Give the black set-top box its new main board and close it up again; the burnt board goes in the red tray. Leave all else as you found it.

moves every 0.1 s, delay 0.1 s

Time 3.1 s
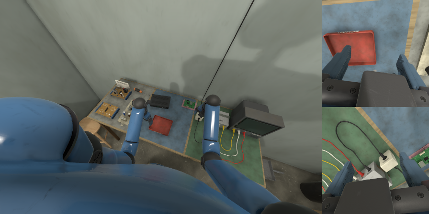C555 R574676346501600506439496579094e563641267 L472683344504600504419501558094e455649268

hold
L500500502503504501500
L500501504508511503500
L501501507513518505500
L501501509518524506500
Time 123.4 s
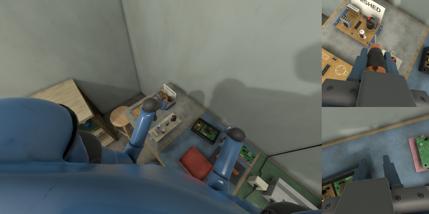C555 R620680322541582540565504424032e559650231 L506647361531573561589500455033e458649267

R449510511501488496500
R460510504500495499500
R473509500500499500500
R486505500
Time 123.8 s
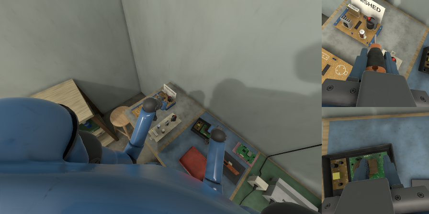C555 R599685326540579547577499436032e555650222 L506647361531573561589500455033e458649267

R496502499
hold
hold
R503509503
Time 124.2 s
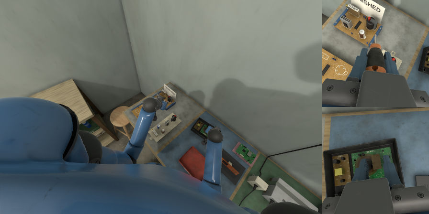C555 R598685326540579547577500436032e555650222 L506647361531573561589500455033e458649267

R505518506
R505519505
R504515504
R502511502501501500500
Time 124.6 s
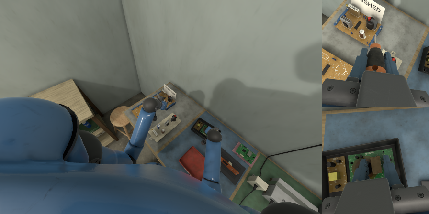C555 R600693328540579547577500436032e556650224 L506647361531573561589500455033e458649267

R501508500
R500505499500500500500
hold
hold
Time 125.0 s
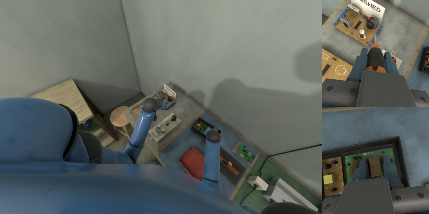C555 R600695329540579547576500435032e556650224 L506647361531573561589500455033e458649267

R500499500500500500485
hold
hold
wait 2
R500500500
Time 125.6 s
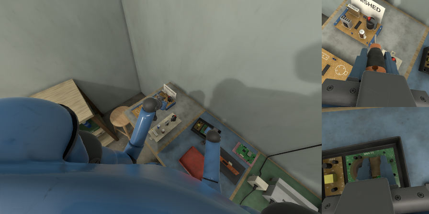C555 R600695329540579547576500435021e556650224 L506647361531573561589500455033e458649267

hold
R500500500500500500494
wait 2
R500496500
R500491500
R500484500
R500479500
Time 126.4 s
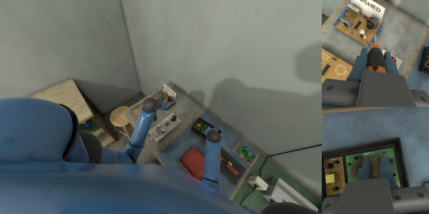C555 R600693328540579547576500435021e556650224 L506647361531573561589500455033e458649267

R499476499
R497477496500498500500
R490485486500495500500
R482495474500492500500
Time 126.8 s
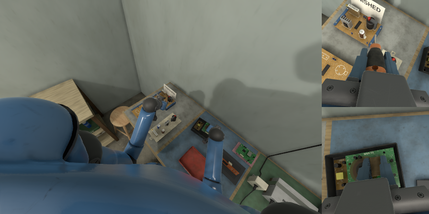C555 R599683327539579548578500437021e555650221 L506647361531573561589500455033e458649267

R475500463500489500500
R470502456500487500500
R467503453500486500500
R467503452500485500500
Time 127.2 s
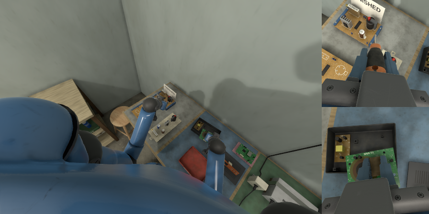C555 R587683310530579554588500452021e549645198 L506647361531573561589500454033e458649267

R467504452500485500500
R467504453501485500500
R469503457501486500500
R473503461500488500500
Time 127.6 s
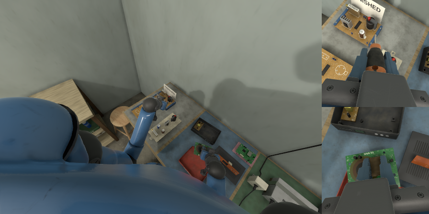C555 R574684291519578559596500471021e545635178 L506647361531573561589500454033e458649267

R479502470499491501500
R485501479500493501500
R492501489
hold
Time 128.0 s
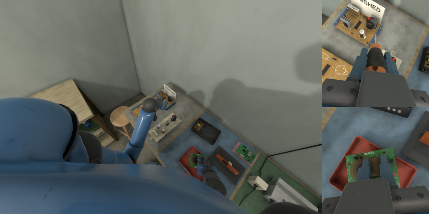C555 R564685276509578561599500486021e544622164 L506647361531573561589500455033e458649267

hold
hold
R499512499
R498523498499501499500
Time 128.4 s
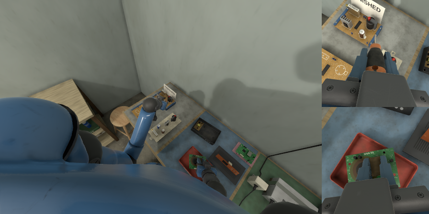C555 R564685276509578561599500486021e544622163 L506647361531573561589500455033e458649267

R499522498
R500517498500501500500
R499513498
R499508499500501500500
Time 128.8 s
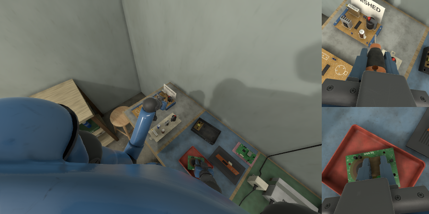C555 R564695275510579561599500484021e550624164 L506647361531573561589500455033e457649267

R500503500
R500501500
hold
hold
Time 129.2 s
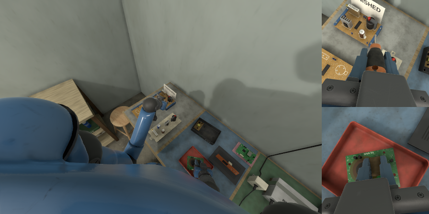C555 R563697275510579561599500484021e553624164 L506647361531573561589500455033e458649267

R500500500
hold
hold
hold
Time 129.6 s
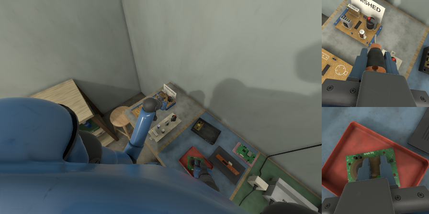C555 R563697275510579561599500484021e553624164 L506647361531573561589500455033e458649267

R500500500500500500511
hold
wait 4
R500499500
R501490498
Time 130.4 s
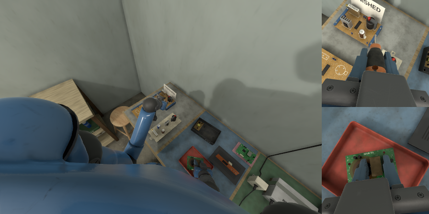C555 R563697275510579561599500484032e553624164 L506647361531573561589500455033e458649267

R503479497499501500500
R513477509499507500500
R527480527500513500500
R536484538500516500500
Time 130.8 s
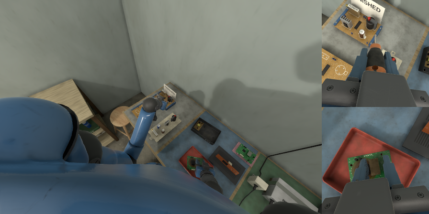C555 R568689278515579559597500476032e546627169 L506647362531573561589500455033e458649268

R541487541500517500500
R546489539500517500500
R549489534500517500500
R552490528500516500500
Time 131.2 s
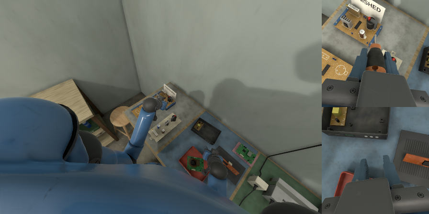C555 R587683296529579554588500452032e543642192 L506647361531573561589500455033e458649267

R554491524500515499500
R556493520500514499500
R557494516500513499500
R558496505500511499500
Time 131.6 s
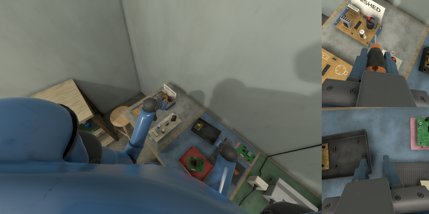C555 R611680306541579546575500434032e548648214 L506647361531573561589500455033e458649267

R558500494500509500500
R554503481500507500500
R549506470500504499500
R542508466500502499500
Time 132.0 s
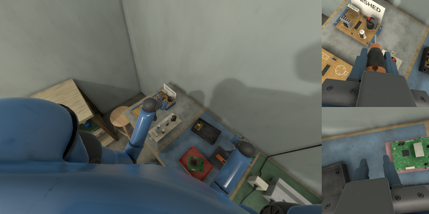C555 R636680302546579541566500425032e553650224 L506647361531573561589500454033e458649267

R535508466
R527507472
R519505479
R510503488
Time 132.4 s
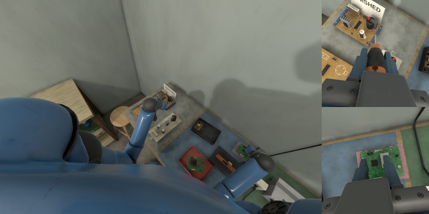C555 R650683290547579540565500424032e555650226 L506647361531573561589500454033e458649267

R503501496
hold
hold
hold
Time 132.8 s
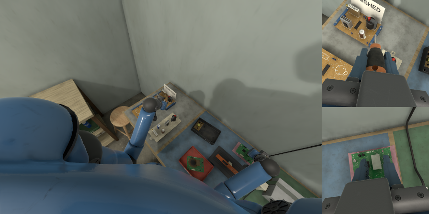C555 R653684287547579540565499424032e555650227 L506647361531573561589500455033e458649267

hold
hold
R499500501
hold
hold
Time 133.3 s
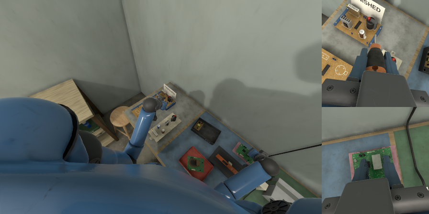C555 R653684287547579540565499424032e555650227 L506647361531573561589500455033e458649267

hold
R503510502
R507519504
R507519505
R505516504501500501500
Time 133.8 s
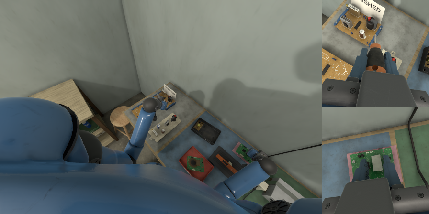C555 R654688288547579540565499424032e556650227 L506647361531573561589500455033e458649267

R502513501
R500509500
R499504500
R500501500
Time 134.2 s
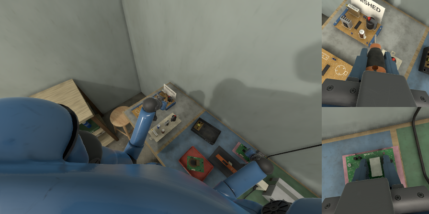C555 R655694289546579541565501424032e557650228 L506647361531573561589500455033e458649267

hold
R500500500500499500485
hold
hold
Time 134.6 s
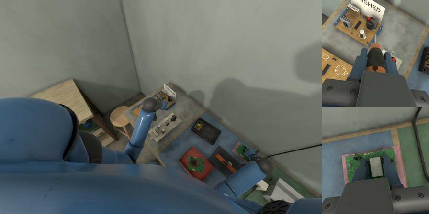C555 R655694289546579541566501425032e558650228 L506647361531573561589500455033e458649267

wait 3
R500499500500500500494
hold
hold
R500495500
R500491500
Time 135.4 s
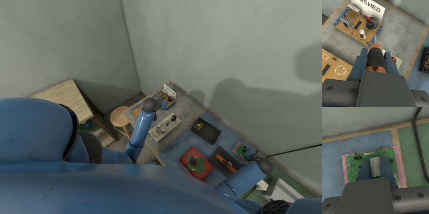C555 R655694289546579541566501425021e558650228 L506647361531573561589500455033e458649267

R500487500
R498485501
R492486505
R485490510500499500500
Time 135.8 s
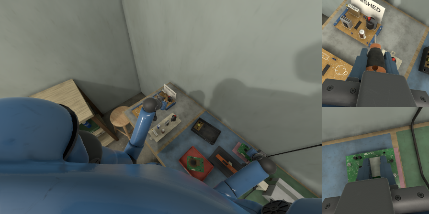C555 R655689289546579541566501425021e558650228 L506647361531573561589500455033e458649267

R478493515500498500500
R473496519500498500500
R470497522500498500500
R468497523500497500500
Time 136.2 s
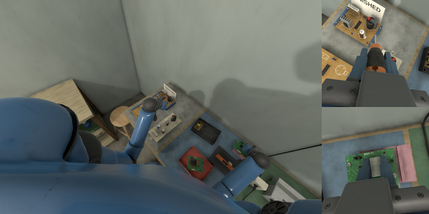C555 R644686297545579542568500426021e554650225 L506647361531573561589500455033e458649267

R467496524500497500500
R467497524501497500500
R467497524501497500500
R467497524500497500500
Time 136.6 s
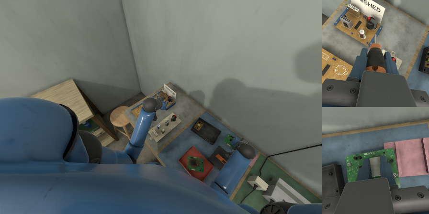C555 R631685306544579543570500429021e552650222 L506647361531573561589500455033e458649267

R467497524500497500500
R468496523500497501500
R469496522500497501500
R470497522
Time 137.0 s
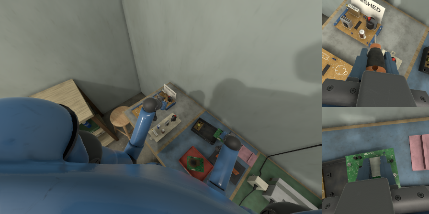C555 R615683318542579545573500432021e554650222 L506647361531573561589500455033e458649267

R473498520501498500500
R476498517501497500500
R481500514
R485503511
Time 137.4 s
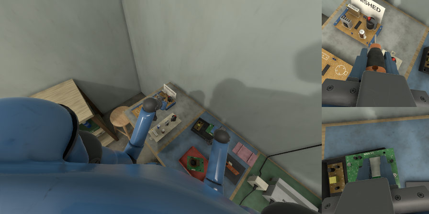C555 R603682326541578547576500435021e556650224 L506647361531573561589500455033e458649267

R491506506500499500500
R497508502
hold
R500501499
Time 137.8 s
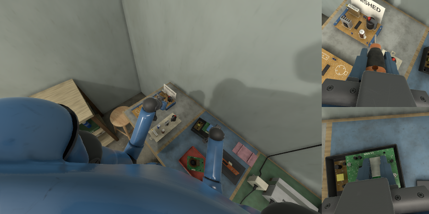C555 R600685329540578547576500435021e556650224 L506647361531573561589500455033e458649267

hold
hold
R500509500500500501500
R499518500
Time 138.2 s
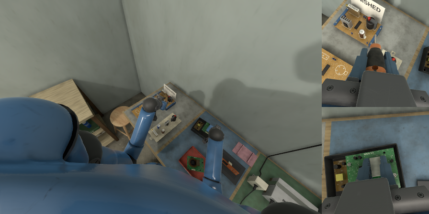C555 R600687329540579547576501435021e556650224 L506647361531573561589500455033e458649267

R499517500
R499513499500499500500
R500507499
hold
